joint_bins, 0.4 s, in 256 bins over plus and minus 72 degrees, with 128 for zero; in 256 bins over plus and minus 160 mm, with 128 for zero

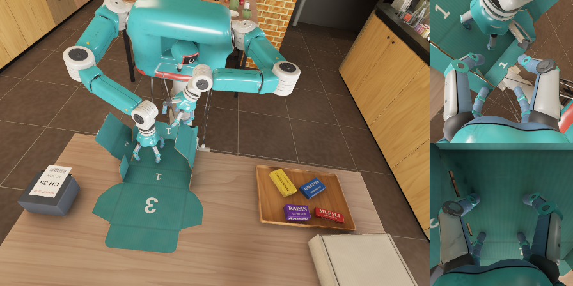R joints 78 24 -83 78 82 -76 23, 473 -51 865, 0 0 -100, 69 72 0, 94, tips 0 -53 123, 53 0 123, 0 54 123, -53 0 123. L joints 80 46 -71 113 -89 63 -6, 392 37 1006, 1 -43 -90, 3 -90 43, 76, tips 0 45 123, 44 0 123, 0 -45 123, -45 0 123. Torso joints 480. Base. Camera 1056 166 1636, -66 5 -75, -8 99 13

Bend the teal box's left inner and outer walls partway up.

128 128 128 128 128 128 128 189 128 128 128 128 128 128 128 128 128 128 128 128 128 130 129 129 129 128 127 150 128 128 128 128 128 128 128 128 128 128 128 128 128 128 128 128
